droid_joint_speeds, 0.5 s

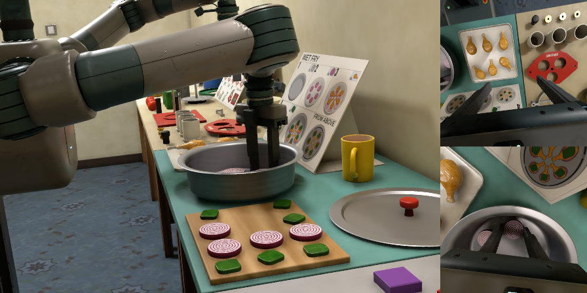R joints 101 10 -105 96 -81 76 53, 568 40 18, 0 0 -100, 50 -87 0, 55. L joints 125 56 -111 94 -70 98 -144, 583 410 217, 0 0 -100, 0 100 0, 128. Torso joints 564. Base. Camera 244 -1159 391, 17 96 -24, 98 -20 -7

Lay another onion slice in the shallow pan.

[0.00, 0.00, 0.00, 0.00, 0.01, 0.01, 0.00, 0.46, 0.00, 0.00, 0.00, 0.00, 0.00, 0.00, 0.00, 0.00, 0.000, 0.000, 0.000, 0.000]
